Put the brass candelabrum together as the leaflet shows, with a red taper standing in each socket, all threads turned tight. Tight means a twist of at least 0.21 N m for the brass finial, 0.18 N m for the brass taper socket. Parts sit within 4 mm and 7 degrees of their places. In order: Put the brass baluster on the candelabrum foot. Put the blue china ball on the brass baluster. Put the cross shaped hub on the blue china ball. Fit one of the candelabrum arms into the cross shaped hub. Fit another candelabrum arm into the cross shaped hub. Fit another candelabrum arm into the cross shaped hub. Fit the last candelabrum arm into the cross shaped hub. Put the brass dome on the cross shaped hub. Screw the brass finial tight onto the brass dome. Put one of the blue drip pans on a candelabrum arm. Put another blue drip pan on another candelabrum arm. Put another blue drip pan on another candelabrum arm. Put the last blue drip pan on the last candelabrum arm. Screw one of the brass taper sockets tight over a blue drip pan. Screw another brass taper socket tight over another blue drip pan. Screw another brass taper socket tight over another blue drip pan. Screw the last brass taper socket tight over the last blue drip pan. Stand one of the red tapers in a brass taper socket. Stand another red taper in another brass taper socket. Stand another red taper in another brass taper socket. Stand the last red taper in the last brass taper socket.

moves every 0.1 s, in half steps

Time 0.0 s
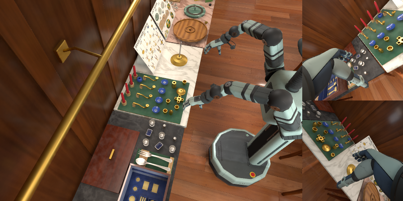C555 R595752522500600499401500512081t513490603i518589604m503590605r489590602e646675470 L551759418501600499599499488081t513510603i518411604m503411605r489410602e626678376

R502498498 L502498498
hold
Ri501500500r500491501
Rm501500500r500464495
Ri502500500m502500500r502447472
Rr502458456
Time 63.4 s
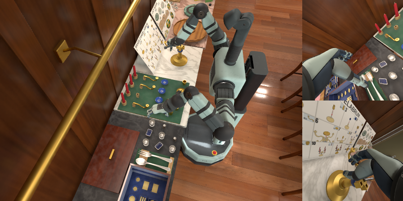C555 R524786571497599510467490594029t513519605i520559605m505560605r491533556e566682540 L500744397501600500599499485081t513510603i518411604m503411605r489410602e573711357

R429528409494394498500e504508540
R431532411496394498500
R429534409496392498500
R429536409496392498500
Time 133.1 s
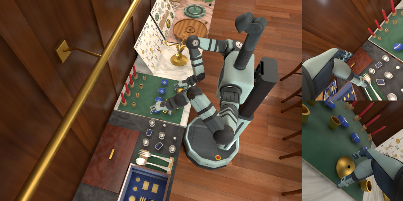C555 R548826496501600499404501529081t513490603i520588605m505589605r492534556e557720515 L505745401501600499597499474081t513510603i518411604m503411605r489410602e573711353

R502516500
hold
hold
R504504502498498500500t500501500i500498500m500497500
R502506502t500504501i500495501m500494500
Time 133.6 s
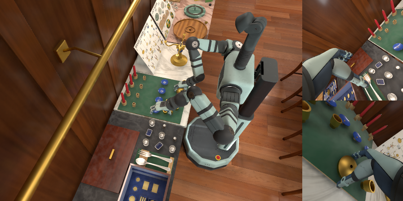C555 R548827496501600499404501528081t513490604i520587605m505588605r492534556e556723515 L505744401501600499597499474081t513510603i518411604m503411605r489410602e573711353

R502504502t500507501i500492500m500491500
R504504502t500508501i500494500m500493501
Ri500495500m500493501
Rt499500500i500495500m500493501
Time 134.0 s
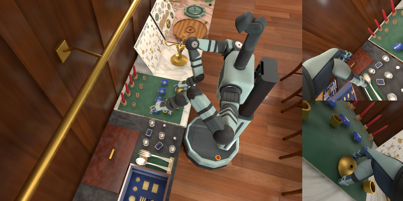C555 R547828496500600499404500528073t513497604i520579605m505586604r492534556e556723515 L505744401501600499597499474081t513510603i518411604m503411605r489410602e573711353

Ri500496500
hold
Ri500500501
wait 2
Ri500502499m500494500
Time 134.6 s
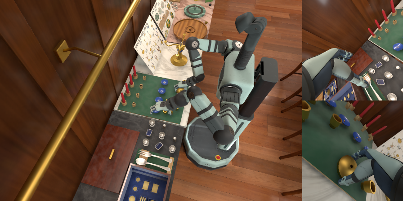C555 R547827496500600499404500528072t513496604i520578606m505583605r492534556e556723515 L505744401501600499597499474081t513510603i518411604m503411605r489410602e573711353

hold
Ri500502500
Rm500494501
hold
hold
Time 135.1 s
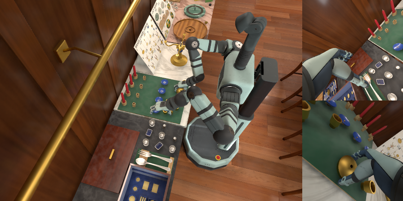C555 R547827496500600499404500528074t513496604i520581606m505582605r492534556e556723515 L505744401501600499597499474081t513510603i518411604m503411605r489410602e573711353

Ri500501500
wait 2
R502500502500500500500t500501500i500501500m500499501
Rt500505501i500499500m500497501r500500499
Rr500500497
R504500500
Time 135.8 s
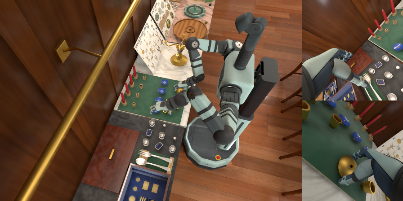C555 R547827497500600499404500527071t513497605i520580606m505582605r492534554e556723515 L505744401501600500597499474081t513510603i518411604m503411605r489410602e573711353

R502500502500500500500r500500497
hold
Rr500501498
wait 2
Rt500500501i500502500m500501500r500500501
Rt500495500i500506500m500505500r500499503
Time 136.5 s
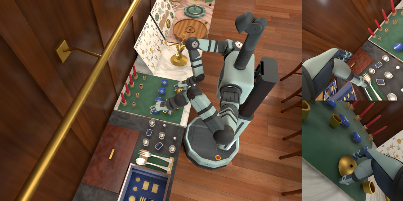C555 R547827497499600499404500527071t513498605i520581606m506581605r492535551e556723515 L505744401501600499597499474081t513510603i518411604m503411605r489410602e573711353

Rt500493499m500507500r500499504
R502500500t500493498i500505499m500507500
Rt500494498m500506499
Rt500498499
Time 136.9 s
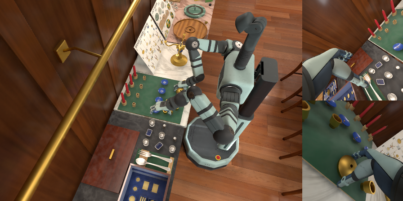C555 R547827497500600499404500528081t512490604i520588605m506588605r492534555e556723514 L505744401501600499597499474081t513510603i518411604m503411605r489410602e573711353

Rm500501500
hold
Rm500499500
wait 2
R504488500498500498500
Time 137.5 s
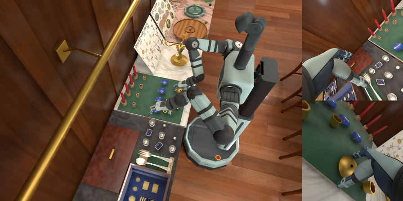C555 R547827496500600499404500527081t513490603i520588605m506589605r492534555e556723514 L505744401501600499597499474081t513510603i518411604m503411605r489410602e573711353

R506474500
R506456500
R506448500
R506472500500502498500
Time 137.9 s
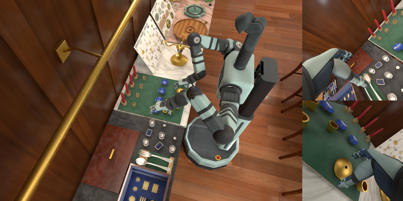C555 R548819496501600498404501527081t512490603i520588605m506589605r492534555e559715516 L505744401501600499597499474081t513510603i518411604m503411605r489410602e573711353

R506502500
hold
R502504500
R502500500
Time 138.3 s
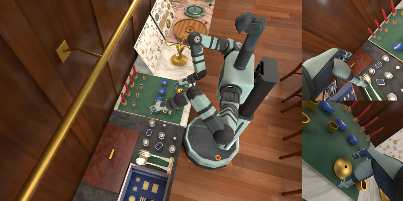C555 R548820496502600498404502528081t512490603i520588605m506589605r492534555e559715516 L504745401501600499597499474081t513510603i518411604m503411605r489410602e573711353

hold
hold
hold
hold
hold
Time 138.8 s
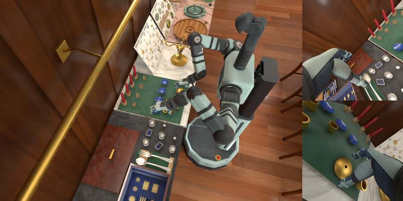C555 R548820496502600498404502528081t512490603i520588605m506589605r492534555e559715516 L505744401501600499597499474081t513510603i518411604m503411605r489410602e573711353

R498516504
R494532506500500502500
R496536504
R500528502
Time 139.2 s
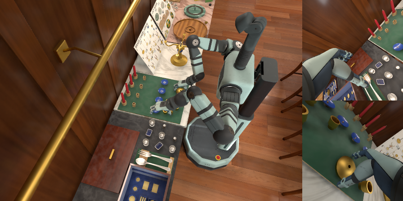C555 R547826497501600498404501528081t512490603i520588605m506589605r492534555e557720516 L505745401501600499597499474081t513510603i518411604m503411605r489410602e573711353

R502516500
hold
hold
hold
Rt500507501i500498500m500497500
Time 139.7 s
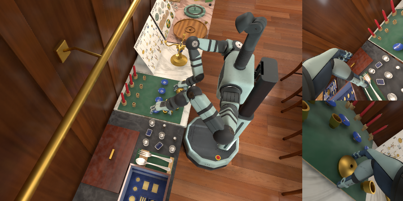C555 R547827496501600498404501528081t512490603i520588605m506589605r492534555e557722515 L505744401501600499597499474081t513510603i518411604m503411605r489410602e573711353

R500500502t500510501i500495500m500494500
Rt500509501i500492500m500491500
Rt500507500i500494500m500494500
R504500500t500501500i500494500m500494500
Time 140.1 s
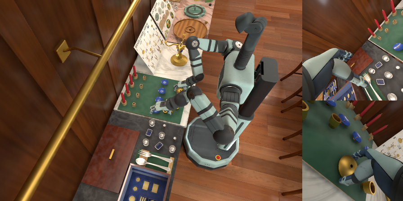C555 R547827497501600498404501528070t513499604i520580605m506582605r492534555e556722515 L505744401501600499597499474081t513510603i518411604m503411605r489410602e573711353

Ri500498500m500494500
Rm500494501
Rt500510501i500496501m500498501
Rt501518501i500492501m500496501r500500498
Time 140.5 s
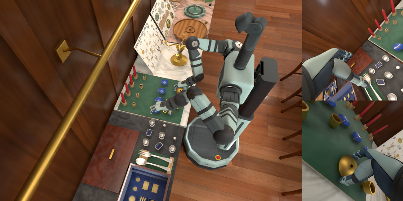C555 R547827497501600499404501528067t513500604i520579605m506580605r492534555e556722515 L505744401501600499597499474081t513510603i518411604m503411605r489410602e573711353

Rt501523500i499489501m500492500
Rt501520500m500491500r500500497
Rt501519499i499488501
R502498502r500500498
R502486502r500500498
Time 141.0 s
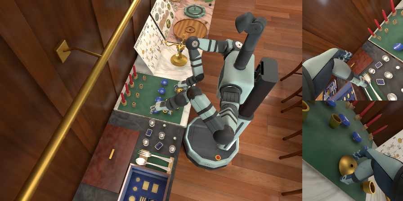C555 R547827496501600498404501528065t513502605i521579605m506580605r492534552e557722515 L505744401501600499597499474081t513510603i518411604m503411605r489410602e573711353

R500466504500502500500
R494434514500506500500r500500498e520442528
R488408526500512500500e532420550
R482400544500518500500e545414568
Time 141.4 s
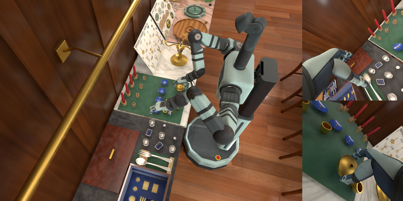C555 R545814499501600499406501533065t513502605i521579605m506580605r492534549e561710521 L505745401501600500597499474081t513510603i518411604m503411605r489410602e573711353

R476402562500524500500r500501498
R473408574500528500500
R475416582500528500500
R479422590500528500500
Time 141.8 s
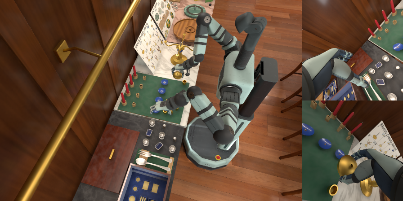C555 R538795515501600499414501551065t513502605i521579605m506580605r492535547e574694538 L505744401501600499597499474081t513510603i518411604m503411605r489410602e573711353

R483428596500530500500i498488500r499501499
R489434600500528500500e565482570
R495440604500524500500e565492570
R503446610502520500500e568496565
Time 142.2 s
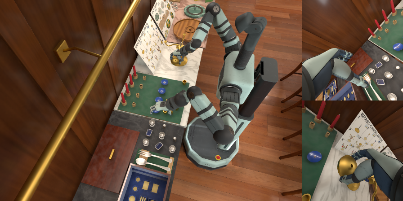C555 R535780537500600499426501567065t513502605i520579605m505579605r491536547e589689555 L505744401501600500597499474081t513510603i518411604m503411605r489410602e573711353

R509450612502514502500e570502563
R517456612500508502500e579512567
R525464612500504500500e583522567
R535476614
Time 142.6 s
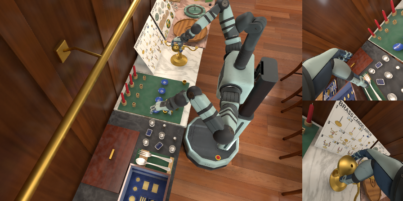C555 R537771561500600499431500573065t513502605i520579605m505579605r491536546e607692570 L505744401501600500597499474081t513510603i518411604m503411605r489410602e573711353

R543486610
R547506598
R545522582
R530530552
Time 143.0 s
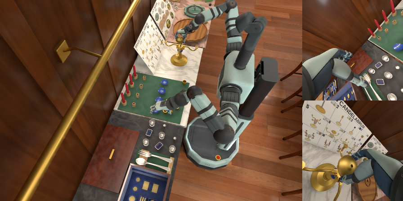C555 R546771584500600500431500573065t513502605i520579605m505579605r491536546e624702581 L505744401501600499597499474081t513510603i518411604m503411605r489410602e573711353

R516530522
R506518504
R502504498
hold
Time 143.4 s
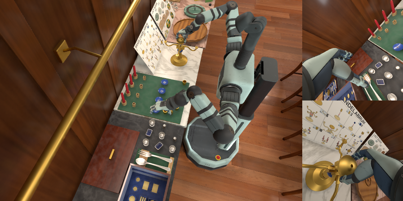C555 R548776587500600500431500573065t513502605i520579605m505579605r491536546e626706584 L505744401501600499597499474081t513510603i518411604m503411605r489410602e573711353

hold
hold
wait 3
R502498498
hold
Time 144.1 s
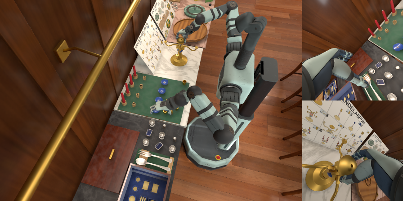C555 R548776586500600500432500573065t513502605i520579605m505579605r491536546e626706584 L505744401501600499597499474081t513510603i518411604m503411605r489410602e573711353

hold
R504504496502500500500
R504510494504500498500
R504514494504500498500
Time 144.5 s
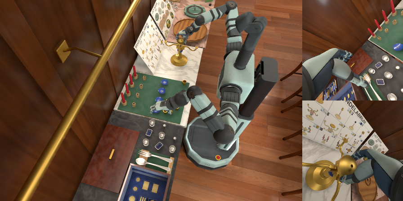C555 R548778586501600502432499573065t513502605i520579605m505579605r491536546e624705583 L505744401501600499597499474081t513510603i518411604m503411605r489410602e573711353

R502516496
R502526500
R502532500
R502528500
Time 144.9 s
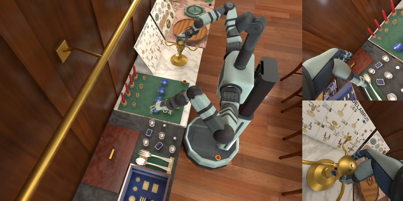C555 R548784586501600502432499573065t513502605i520579605m505579605r491536546e622707584 L505744401501600499597499474081t513510603i518411604m503411605r489410602e573711353

R502518500
R502508498e498512506
Re500512506
hold
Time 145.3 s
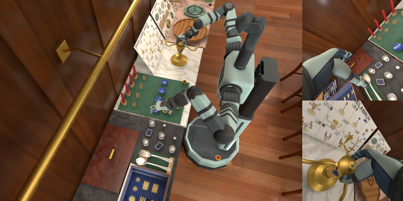C555 R548785585500600502432499573065t512502605i520579605m505579605r491536546e622709585 L505744401501600499597499474081t513510603i518411604m503411605r489410602e573711353

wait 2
Rt500510500i499494501m500496500
Rt501500500i500499500m500499500
Rt500499500i500501500m500501500
hold
R504498500t500500501i500501500m500501500
Rt500499500i500501500m500501500
R502490500t500495500i500505500m500505500
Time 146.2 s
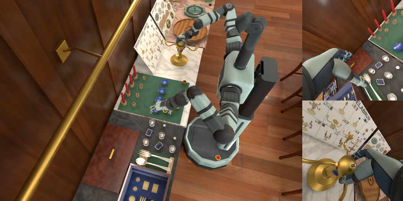C555 R548785586501600502432499573070t512499605i520581605m505581605r491536546e622709585 L505744401501600499597499474081t513510603i518411604m503411605r489410602e573711353

R502482500t500492499m500508500r500499504
R502478500t500492499i500506500
R502478498r501499504
R500484498m500501500r501499505
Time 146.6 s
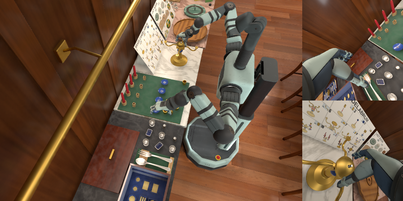C555 R548781586501600503432499573081t512491604i520588604m505589605r491535550e623708584 L505744401501600499597499474081t513510603i518411604m503411605r489410602e573711353

hold
Rm500499500r500500503
Rr500500502
hold
hold
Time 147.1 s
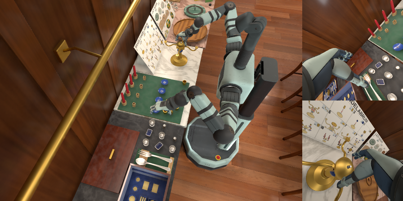C555 R548781585501600503432499573081t512490603i520589604m505588605r492534555e623707584 L505744401501600499597499474081t513510603i518411604m503411605r489410602e573711353

R498486480500490500500t500503501i500494501m500497500
R492476456500478502500t500506501i500490501m500493500
R483474426498464502500t500509501i500489501m500491500
R477480404498452500500t500510500i500490500m500490500
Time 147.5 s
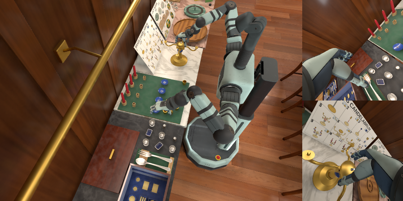C555 R546777576500600502421499561072t512496605i520579606m505582605r492534555e623705583 L505744401501600499597499474081t513510603i518411604m503411605r489410602e573711353

R477490400498450500500t500510500i500490500m500489500
R479500408496456500500t500510500i500490500m500489500
R486506434496468500500t500510500i500496500m500495500
R492510460498480500500t500504500i500497500m500495500
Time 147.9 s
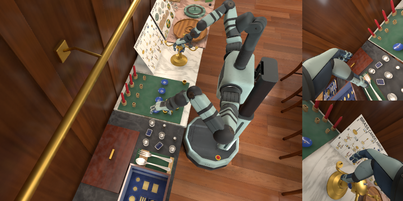C555 R541777557500600500406500533048t512509605i520568606m505570605r492534555e619702581 L505744401501600499597499474081t513510603i518411604m503411605r489410602e573711353

R498508482500490502500t500503500
Ri500498500m500498500
R504500500498500500500t500508499i499495499m500496499r500500498
R502498500t500502500i500499500m500499500r499500500
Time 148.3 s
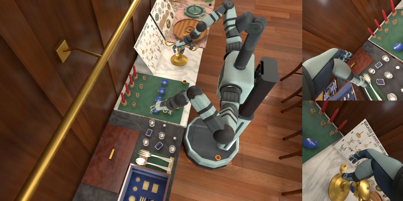C555 R541778554500600500404500529041t512513605i520565605m505566605r492534555e618702581 L505744401501600499597499474081t513510603i518411604m503411605r489410602e573711353

R502498502500500500500i500501500
Rr500500501
R502502500
R502520500t500499500
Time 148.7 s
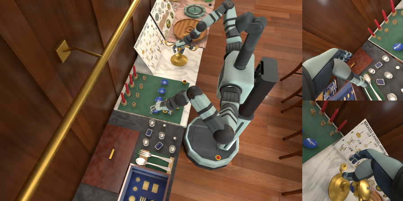C555 R541778555500600500404500529040t512513605i520566605m505566605r492534555e618702581 L505744401501600499597499474081t513510603i518411604m503411605r489410602e573711353

R502540500
R500540500
R502528500
R506512500
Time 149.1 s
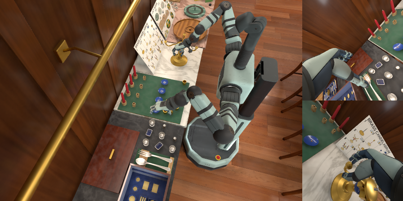C555 R540786555500600500404500529041t512513605i520566605m505566605r492534555e615705582 L505744401501600499597499474081t513510603i518411604m503411605r489410602e573711353

R510502498
R510500498
R510500498
R510500498
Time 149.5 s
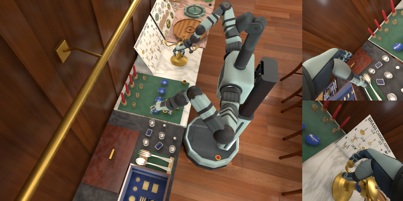C555 R542786554499600500404500529041t512513605i520566605m505566605r492534555e616705582 L505744401501600499597499474081t513510603i518411604m503411605r489410602e573711353

R510498498
hold
hold
hold
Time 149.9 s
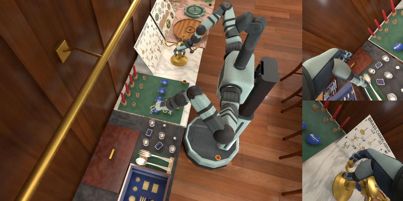C555 R543786554500600500404500529041t512513605i520566605m505566605r492534555e616705582 L505744401501600499597499474081t513510603i518411604m503411605r489410602e573711353

R500486500
R496470500
R492460496500496500500
R490458484500490500500
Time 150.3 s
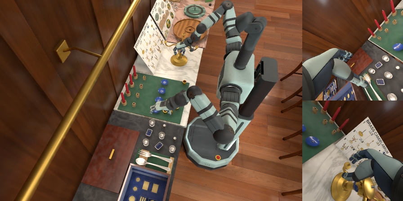C555 R542781554500600500404500527041t512513605i520566605m505566605r492534555e617703581 L505744401501600499597499474081t513510603i518411604m503411605r489410602e573711353

R484474448500474500500e482486488
R479498410500458500500e458490486
R479516388500448500500
R479524380500444500500
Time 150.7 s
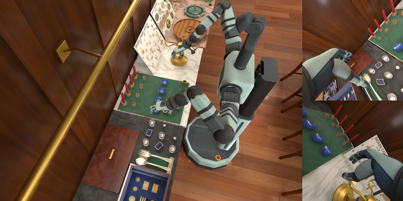C555 R538780536500600500400500500041t512513605i520566605m505566605r492534555e610700577 L505744401501600499597499474081t513510603i518411604m503411605r489410602e573711353

R479530378500442502500
R481534378498442502500
R483536380498444500500
R483538380498444500500e412526455
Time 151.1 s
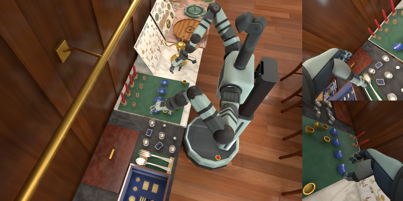C555 R534787509501600500409501458041t512513605i520566605m505566605r492534555e591700568 L505744401501600499597499474081t513510603i518411604m503411605r489410602e573711353

R483540380498444502500e412534449
R483540382498444502500e416536439
R483540382500444500500e419536429
R483544382500444500500e423544421
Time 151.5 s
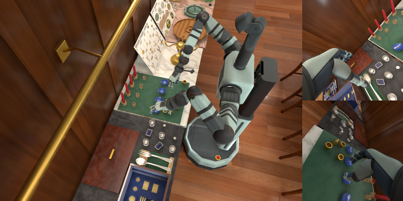C555 R530796483501600500435501424041t512513605i520566605m505566605r492534555e573707554 L505745401501600499597499474081t513510603i518411604m503411605r489410602e573711353

R485544384498446502500
R485544386498446502500
R485544392500450500500
R489542402500454500500
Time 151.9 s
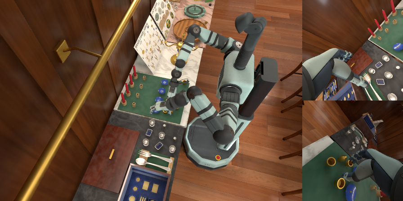C555 R527806457501600500471500404041t512513605i520566605m505566605r492534555e560717534 L505744401501600499597499474081t513510603i518411604m503411605r489410602e573711353

R493534428498466500500
R496524458498480502500
R500512484500490502500
R502502498
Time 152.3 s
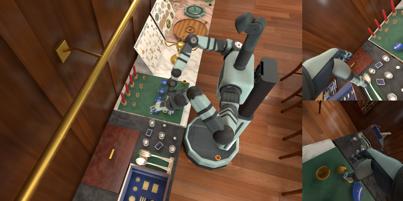C555 R526812446501600500489500401041t512513605i520566605m505566605r492534555e556724522 L505744401501600499597499474081t513510603i518411604m503411605r489410602e573711353

hold
hold
hold
hold
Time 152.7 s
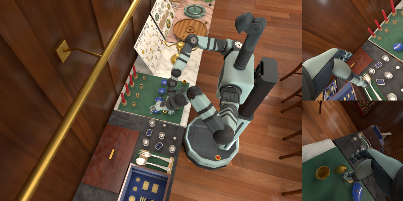C555 R526812446501600500489500401041t512513605i520566605m505566605r492534555e556724522 L505744401501600499597499474081t513510603i518411604m503411605r489410602e573711353

hold
R504500504
hold
R502498502
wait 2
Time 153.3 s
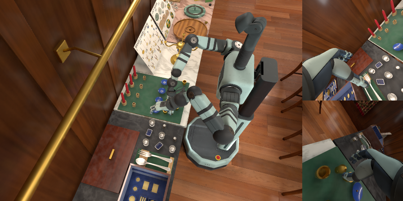C555 R526812446501600500489500401041t512513605i520566605m505566605r492534555e556724522 L505744401501600499597499474081t513510603i518411604m503411605r489410602e573711353

R502522500498502500500
R502542500
R502544502
R500532502
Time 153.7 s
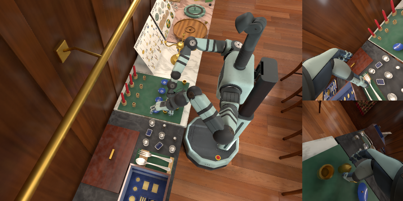C555 R526819446501600499488499401041t512513605i520566605m505566605r492534555e555729521 L505744401501600499597499474081t513510603i518411604m503411605r489410602e573711353

R502516502
hold
hold
hold
R502500500t500502500i500498500m500498500
